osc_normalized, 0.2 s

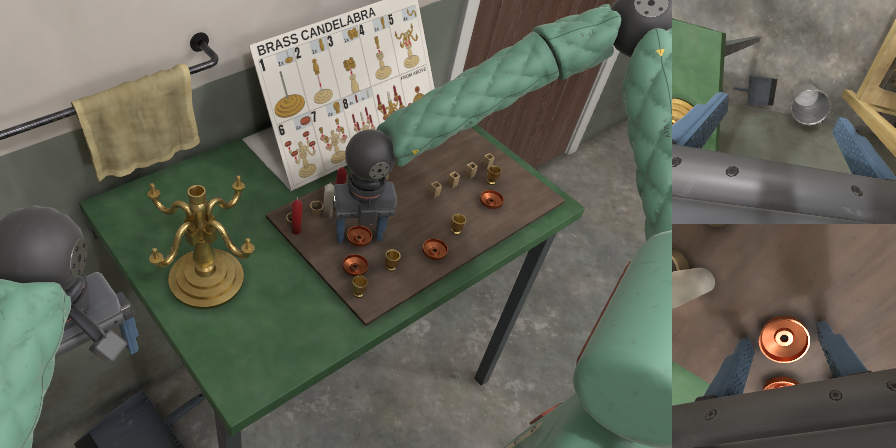R 648 -107 25, 0 0 -100, -51 -86 0, 66. L 499 470 301, 0 0 -100, 0 100 0, 110. Base. Camera 21 532 1019, 50 -46 -74, -62 -78 7

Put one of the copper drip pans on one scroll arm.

[0.000, 0.000, 0.000, 0.000, 0.000, 0.000, 0.19, 0.000, 0.002, -0.001, 0.000, 0.000, 0.000, -1.00, 0.000, 0.000, 0.000]
